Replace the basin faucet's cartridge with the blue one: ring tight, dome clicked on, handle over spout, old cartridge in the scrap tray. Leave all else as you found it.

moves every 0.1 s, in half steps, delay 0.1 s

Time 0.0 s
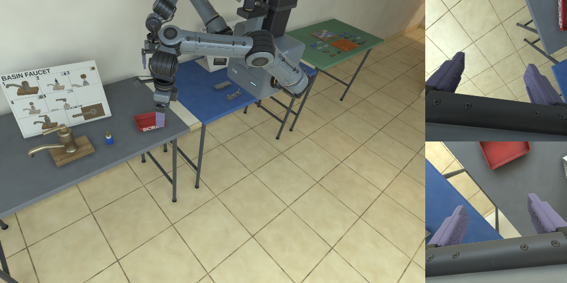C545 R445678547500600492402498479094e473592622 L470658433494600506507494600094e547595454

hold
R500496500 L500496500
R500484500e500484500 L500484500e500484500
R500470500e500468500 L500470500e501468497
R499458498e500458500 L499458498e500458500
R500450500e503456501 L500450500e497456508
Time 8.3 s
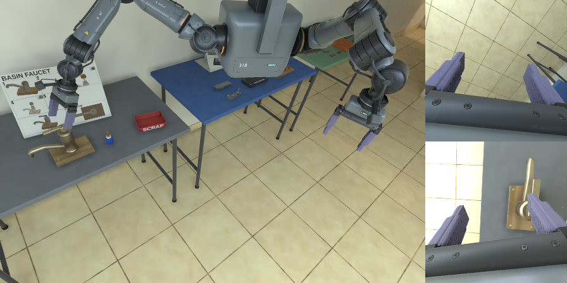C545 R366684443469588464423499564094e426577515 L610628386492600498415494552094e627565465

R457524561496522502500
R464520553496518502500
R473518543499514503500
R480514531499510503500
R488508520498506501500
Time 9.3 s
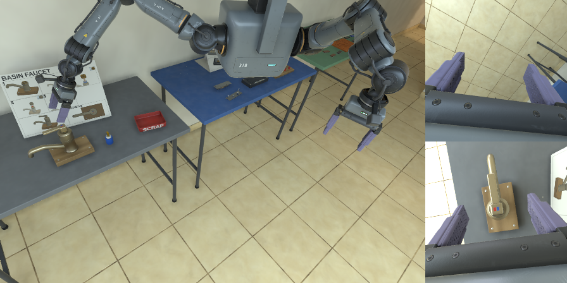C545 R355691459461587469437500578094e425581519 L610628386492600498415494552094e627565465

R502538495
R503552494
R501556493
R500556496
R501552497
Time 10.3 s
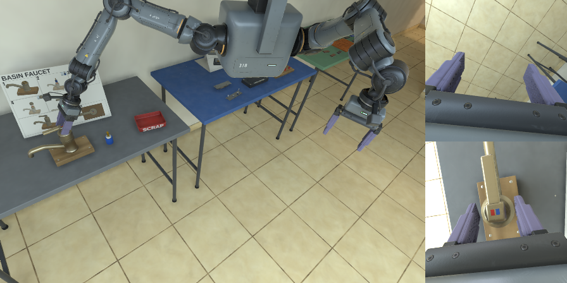C545 R355711458461587468437500577056e420594513 L610628386492600498415494552094e627565465

hold
R500500500500500500460
R502498499500500500460
R500500500500500500460
R500500500
R500500500500500500460
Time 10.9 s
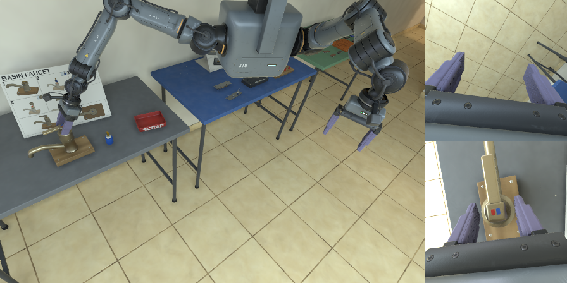C545 R355711458461587468437500577049e420594513 L610628386492600498415494552094e627565465

R500500500500500500465
hold
hold
R500498500
R500488500
R500476500
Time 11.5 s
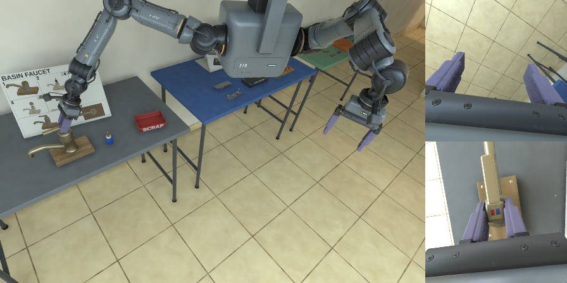C545 R355711458461587468437500577028e420594513 L610628386492600498415494552094e627565465

R500468500
R502464499
R516462487501502497500
R533462472503506496500
R555476453503510494500
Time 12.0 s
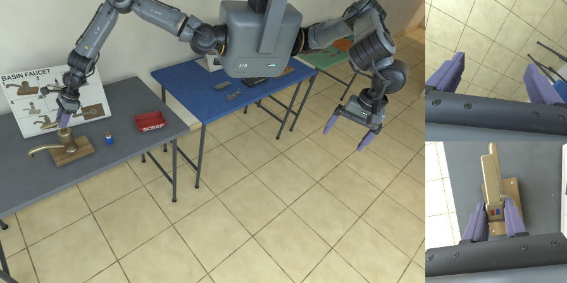C545 R358702456462587469438500578028e422588515 L610628386492600498415494552094e627565465

R570496443505512493500
R574518439507514492500
R568536444508516489500
R551562460507516487500
R533586476505516488500
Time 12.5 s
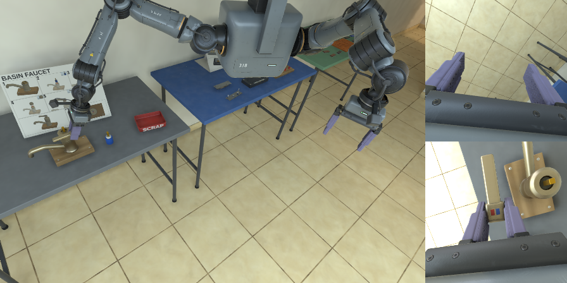C545 R376705441466592479448500586028e421590508 L610628386492600498415494552094e627565465

R520598490504514491500
R508600498505514493500
R502600504504514491500
R501596502504512491500
R501580502503510494500
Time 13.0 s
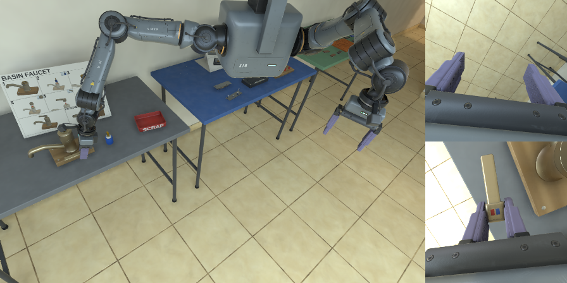C545 R379733439473596488461500592028e418608495 L610628386492600498415494552094e627565465

R503562501503506496500
R501544502
R501530502500502500500
R500514500
hold
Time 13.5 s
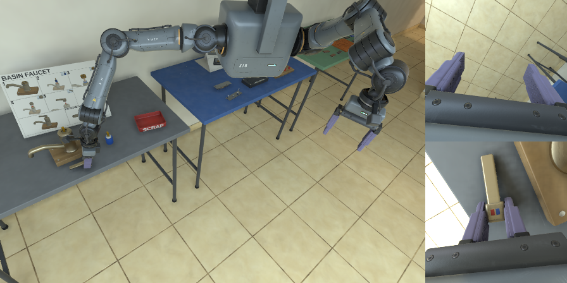C545 R379746439475596491465500594028e419620488 L610628386492600498415494552094e627565465

hold
R500500500
hold
hold
hold
R500500500500500500512
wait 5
R500492500500500500508
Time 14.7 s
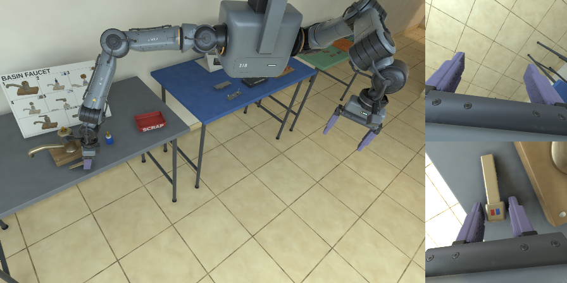C545 R379746439475596491465500594040e419620488 L610628386492600498415494552094e627565465

R500470500
R497444499
R497420499499500503500
R498406501498500505500
R497400499498500505500
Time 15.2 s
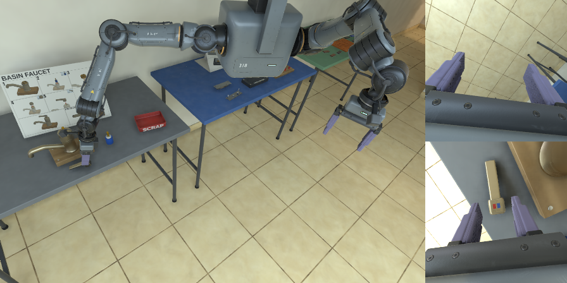C545 R379735439474596490465500594048e418612492 L610628386492600498415494552094e627565465

R494400501497500506500
R483404511497500508500
R468416526497500508530
R448438538497500508500e509460543
R433460553497500508500e507472535
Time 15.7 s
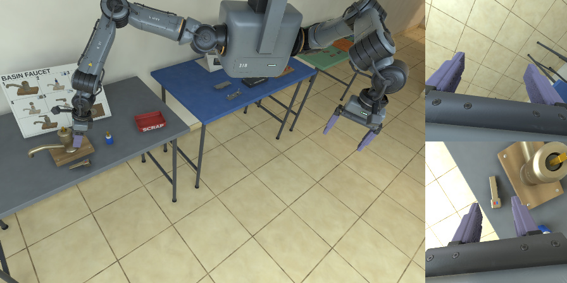C545 R375709442467594488465500594048e420594503 L610628386492600498415494552094e627565465

R425482559497500506500
R429508558497500506500
R443542546498500505500
R466562529
R486564512
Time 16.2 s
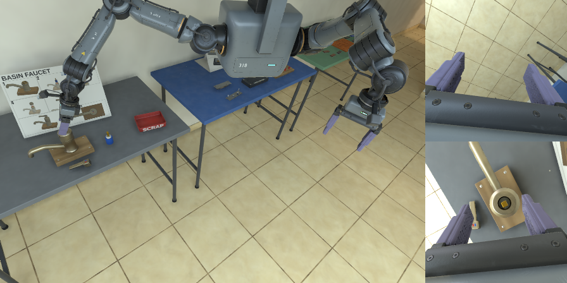C545 R357707457461591486465500594078e420592508 L610628386492600498415494552094e627565465

R497556504
R500542500
R500526500
R500512500
hold
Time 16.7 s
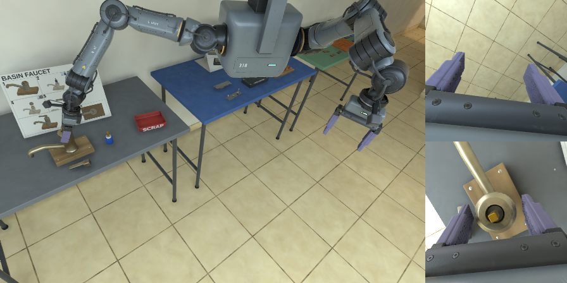C545 R355720458461591486465500594078e418600503 L610628386492600498415494552094e627565465

R500500500
hold
R500500500500500500460
R500500500500500500460
R500500500500500500460
R500500500500500500460
R500500500500500500460
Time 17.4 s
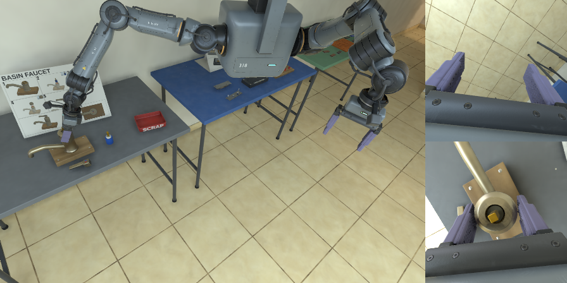C545 R355721458461591485465500594058e418601503 L610628386492600498415494552094e627565465

R500500500500500500490
R500496500500500500490
R500490500500500500490
R500474500
R500458500
R506440499
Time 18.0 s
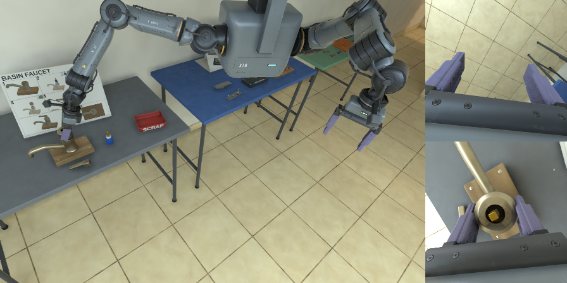C545 R355718458461591486465500594057e418599504 L610628386492600498415494552094e627565465

R523426497e513452538
R548434493500500500500
R579464488
R601494486
R607506485
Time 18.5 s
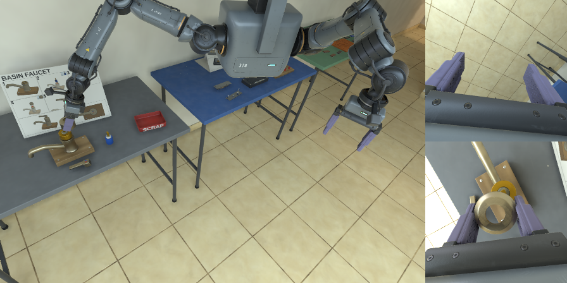C545 R366703457461591485465500594057e422587512 L610628386492600498415494552094e627565465

R602520487
R588546488
R569572489
R540592495500498500500
R517604498500498500500
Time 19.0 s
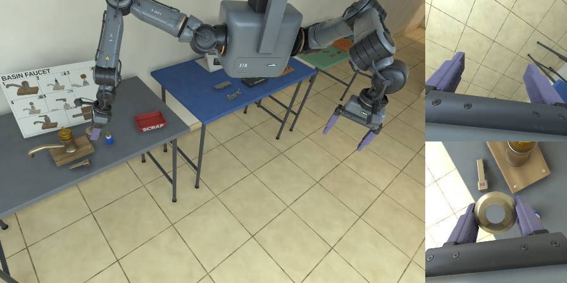C545 R391712453461591485465500594057e421589509 L610628386492600498415494552094e627565465

R504606500
R502600499
R501586502
R501568502
R498546501
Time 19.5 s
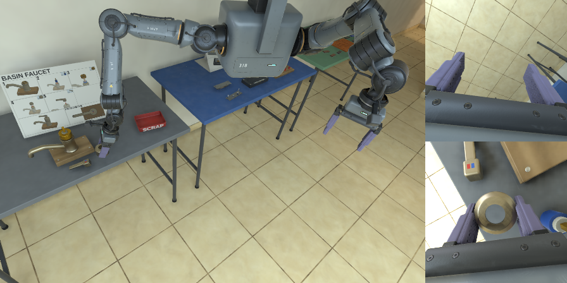C545 R393740453461591485464500593057e418608496 L610628386492600498415494552094e627565465

R500528500
R500512500
hold
R500502500
hold
R500500500
hold
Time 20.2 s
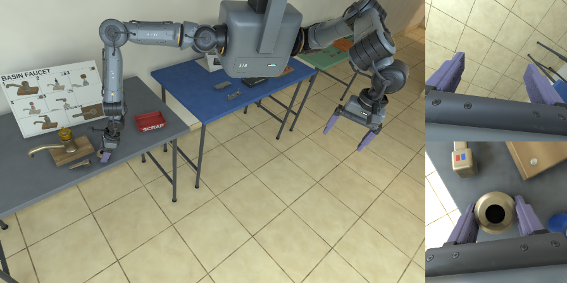C545 R393747453461591485464500593057e418613493 L610628386492600498415494552094e627565465

hold
hold
R500500500500500500512
hold
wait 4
R500494500500500500509
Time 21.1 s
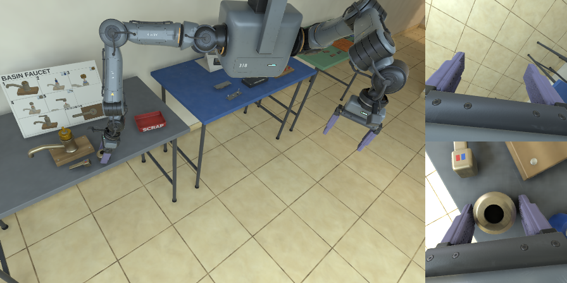C545 R393747453461591485464500593069e418613493 L610628386492600498415494552094e627565465

R500474500
R500454500500504500500
R498442501498520496500
R499436503498542492500
R500426504499566489500
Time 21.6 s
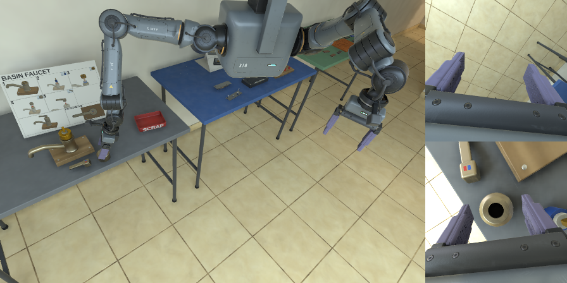C545 R393736453461591488475501597078e418606497 L610628386492600498415494552094e627565465

R503418505498582488500
R502416508496590488500
R496418509496594488500
R486428507495594487500
R477440508492596489488e497510508
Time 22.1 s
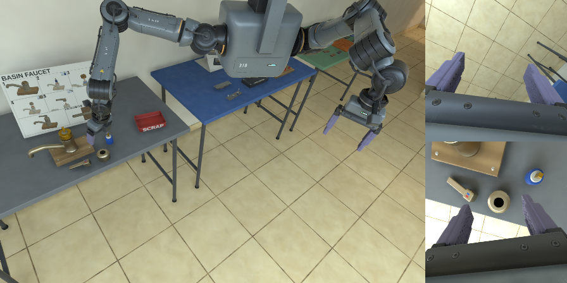C545 R393714455473595512552504585078e418600502 L610628386492600498415494552094e627565465

R463454508491596491500
R452466507490592494500
R438478507489592497500
R429490507487592498500
R421498508486592498500
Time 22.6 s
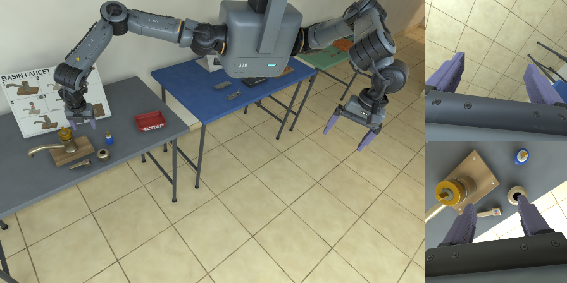C545 R380704457494598517599504512066e418603502 L610628386492600498415494552094e627565465

R415500506487592500500
R417504505488592502500
R426516505487590505500
R448542504489584508500
R471560501493576508500
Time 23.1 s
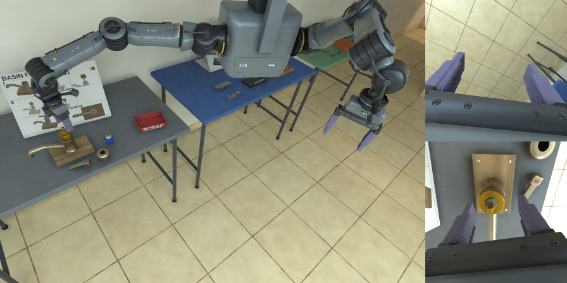C545 R359707459503600504572501431066e418613492 L610628386492600498415494552094e627565465

R488560499494558505500
R495548498496538505500
R498536501497518504500
R500528500
R500514500
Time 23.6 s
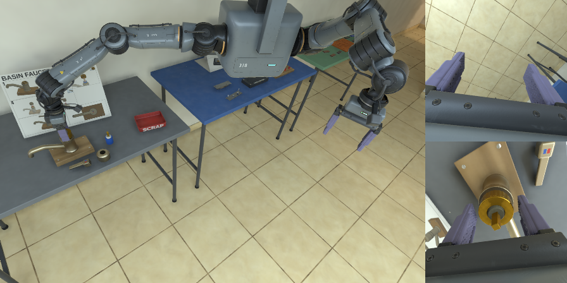C545 R357720459500600500540500408066e418618491 L610628386492600498415494552094e627565465

hold
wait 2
R500500500500500500460
R498500501500500500460
R498502501501500502460
R500500500501494502460
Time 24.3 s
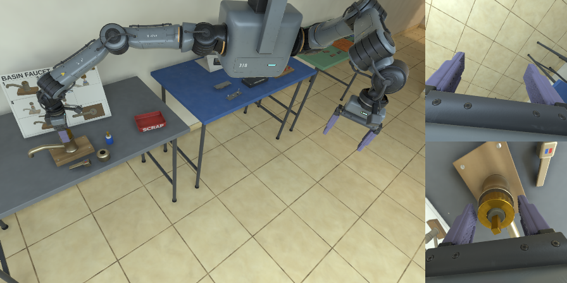C545 R356721459500600500540500408060e418618491 L610628386492600498415494552094e627565465

R500500500500466500460
R500500500500432500490
R500500500500408500490
R500500500502396499490
R500500500502392499500
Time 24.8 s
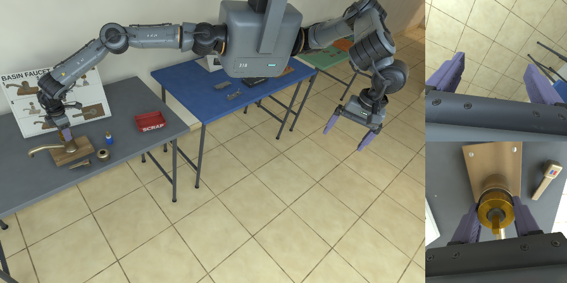C545 R356721458499600500576500435050e418617491 L610628386492600498415494552094e627565465

R500500500502392499500
R500500500500390500500
R500500500500390500500
R500500500500392500500
R498500501500392500500
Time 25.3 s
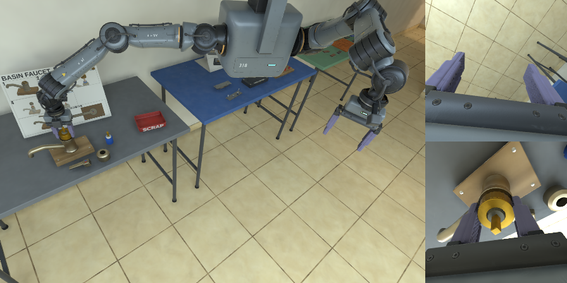C545 R356721458500600500594500533050e418616490 L610628386492600498415494552094e627565465

R498500501500390500500
R498500501500390500500e497502499
R498500501500392500500
R498500501501392502500
R498500501501390502500
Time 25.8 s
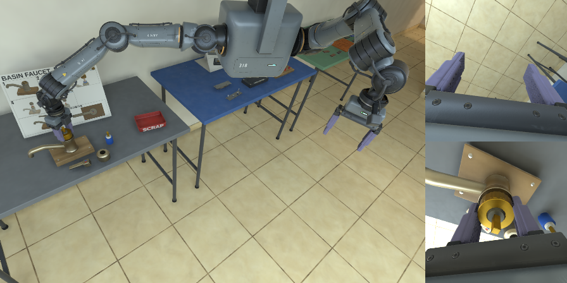C545 R356721459500600500520500598050e418615490 L610628386492600498415494552094e627565465

R498500501500390500500
R498500501500392500500
R498500501501392502500
R500500500501390502500
R500500500501390502500
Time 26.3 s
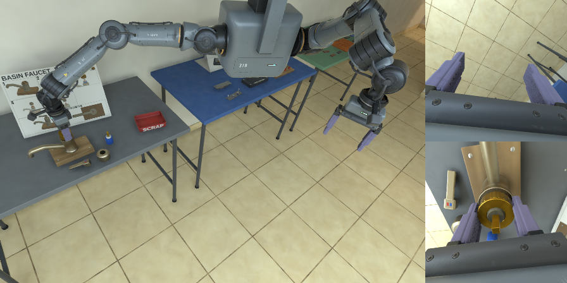C545 R356721459500600500425500567050e418613490 L610628386492600498415494552094e627565465

R500500500501392502500e503496496
R500500500501392502500
R500500500501390502500
R500500500501398502500
R500500500501438502500
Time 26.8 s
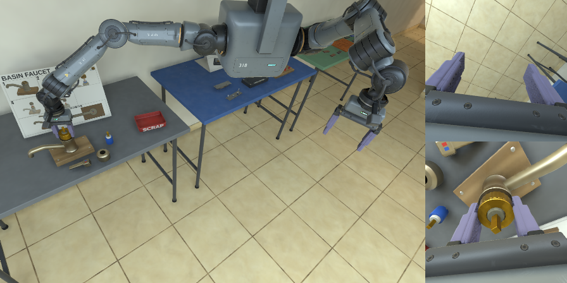C545 R356721459500600500405500469050e419611488 L610628386492600498415494552094e627565465

hold
R500500500500496500500
hold
hold
R500500500500502500510
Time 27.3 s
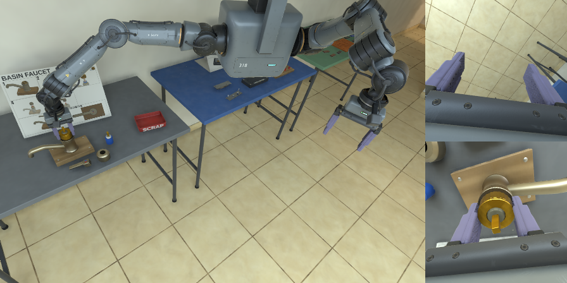C545 R356721459500600500417500444050e419610487 L610628386492600498415494552094e627565465

hold
hold
hold
R500500500500506500500
R500500500500534500500
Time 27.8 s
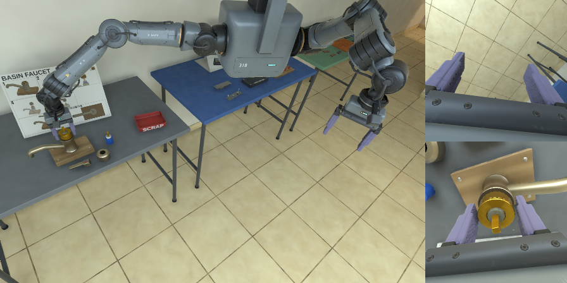C545 R356721459500600500417500445060e419610487 L610628386492600498415494552094e627565465

R500500500500568500500
R500500500500592500500
R500500500500604500500
R500500500500608500500
R500500500500608500500
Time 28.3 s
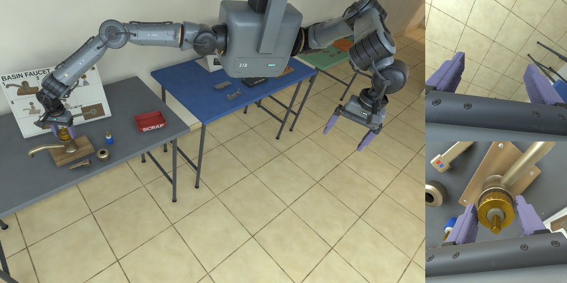C545 R356721459500600500402500517060e419612489 L610628386492600498415494552094e627565465

R500500500501608502500
R500500500501608502500
R500500500500608500500
R500500500500610500500
R500500500500610500500
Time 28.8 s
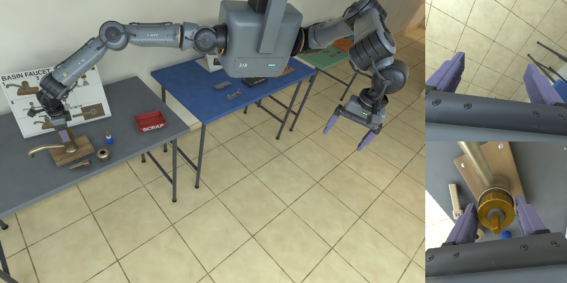C545 R356721459500600500465500594060e418614490 L610628386492600498415494552094e627565465

R500500500498608501500
R500500500500608500500
R500500500500608500500
R500500500500608500500
R501500502500608500500
